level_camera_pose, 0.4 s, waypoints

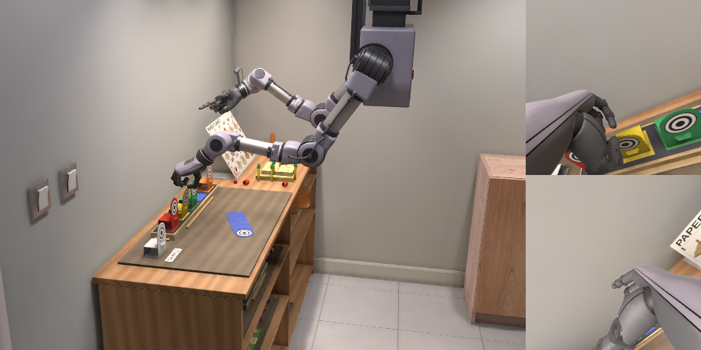R -201 486 2445, -45 5 -89, -70 59 39, 70, tips 15 -12 123, 26 103 125, 5 44 74, -11 40 66, -27 38 59. L -271 716 2058, -12 98 13, 99 12 -1, 4, tips 16 -33 108, 22 -61 109, 5 -44 74, -11 -40 66, -27 -38 60. Base. Camera 853, 0 31 95, 100 0 0
R450622861455505411430559539070t500500500i500500500m500500500r500500500l500500500 L432679764488598513599512499004t500500500i500500500m500500500r500500500l500500500 B500500500

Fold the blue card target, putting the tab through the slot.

R456632858463526411422543546044t500520494i498485497 L436670765489597523599510505026t500516501i501484500l500500499
